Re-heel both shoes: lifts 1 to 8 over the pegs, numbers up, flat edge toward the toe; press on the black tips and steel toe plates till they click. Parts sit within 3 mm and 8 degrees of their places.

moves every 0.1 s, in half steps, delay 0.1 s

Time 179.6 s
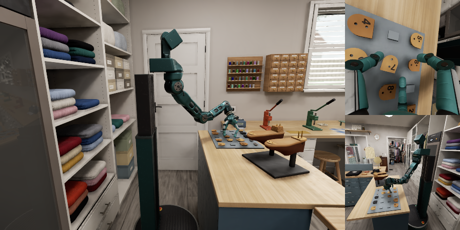C512 R607607584468583454409485538079t500444653i540523652m463521652e555573584

Rm511494501
Rm508495499
hold
hold
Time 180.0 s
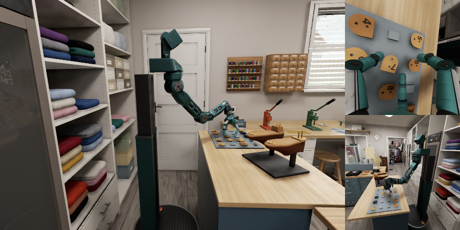C512 R607607584468583454408485537071t500444653i540523652m474515653e554573584

hold
hold
hold
R500524500
R500548500
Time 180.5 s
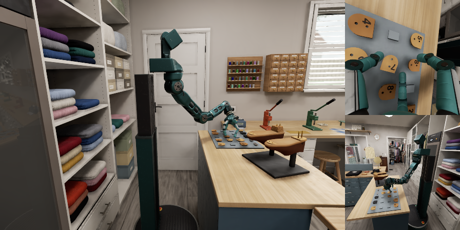C512 R607608584468583454408485537068t500444653i540523652m477513652e554573584

R498548500
R498530500
R500514500
R500504500
